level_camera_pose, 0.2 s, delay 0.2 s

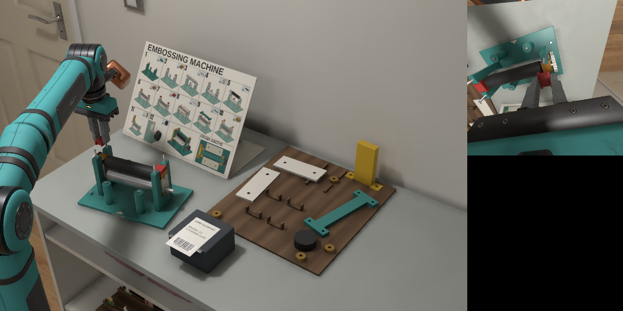R -380 933 1413, 1 100 0, -88 1 47, 21. Base. Camera 1117, -2 58 81, 100 3 0
R405733603501600500412501547021 B500500500

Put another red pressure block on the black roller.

R403740603500600500409501542000
